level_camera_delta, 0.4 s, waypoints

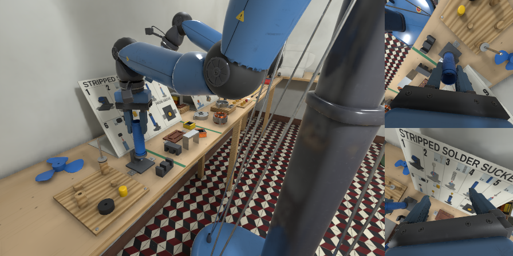R -164 144 776, -57 82 6, -4 -11 99, 94. L -168 266 527, 0 100 0, -100 0 4, 33. Base. Camera 413, 1 44 90, 100 -2 0

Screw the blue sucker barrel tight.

R500500500 L500500500500602500490 B500500500
